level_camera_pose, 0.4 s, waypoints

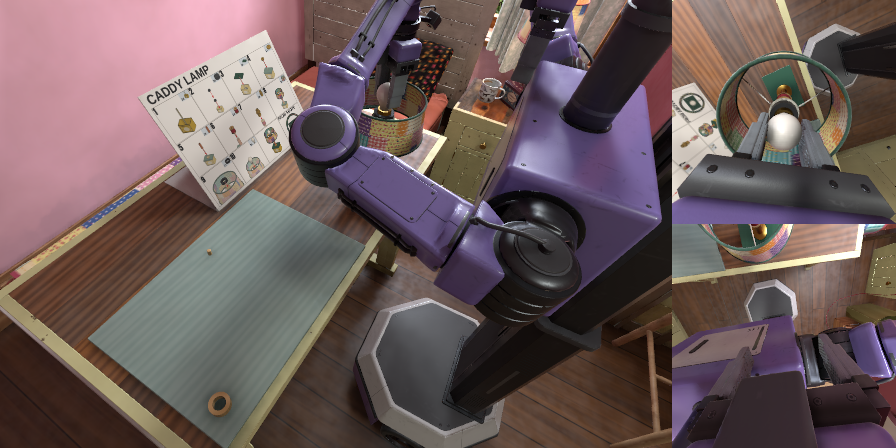R 343 270 600, 0 100 0, 46 0 89, 94. L 129 390 679, 0 100 0, 42 0 -91, 43. Base. Camera 1436, 4 77 64, 100 -5 0
R586568400500600500546500589094 L532598420500600500542500409043 B500500500

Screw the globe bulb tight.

L532598420500600500542500409058
